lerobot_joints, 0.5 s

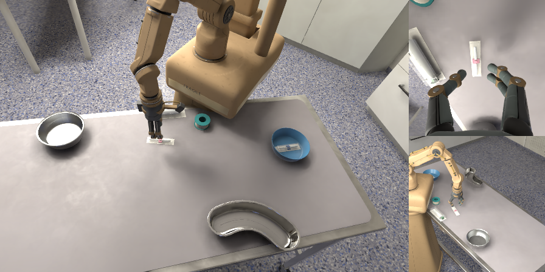R joints 3 47 107 4 34 -54, 359 9 873, -3 11 -99, 87 50 3, 35, tips 0 -25 122, 10 24 123, -10 24 123. Torso joints 500. Camera 749 339 1529, -55 -24 -80, -52 85 11
{"j1.pos": 3.4, "j2.pos": 46.8, "j3.pos": 106.8, "j4.pos": 4.4, "j5.pos": 34.0, "j6.pos": -53.8, "grip.pos": 33, "thumb_x.pos": 0.0, "thumb_y.pos": -25.0, "thumb_z.pos": 122.1, "index_x.pos": 9.7, "index_y.pos": 24.2, "index_z.pos": 123.2, "middle_x.pos": -9.7, "middle_y.pos": 23.9, "middle_z.pos": 123.3, "t1.pos": 499.8}

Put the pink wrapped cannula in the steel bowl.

{"j1.pos": 3.5, "j2.pos": 50.3, "j3.pos": 105.5, "j4.pos": 5.9, "j5.pos": 32.1, "j6.pos": -54.4, "grip.pos": 33, "thumb_x.pos": 0.0, "thumb_y.pos": -25.2, "thumb_z.pos": 122.1, "index_x.pos": 9.7, "index_y.pos": 24.5, "index_z.pos": 123.1, "middle_x.pos": -9.7, "middle_y.pos": 24.1, "middle_z.pos": 123.2, "t1.pos": 499.8}
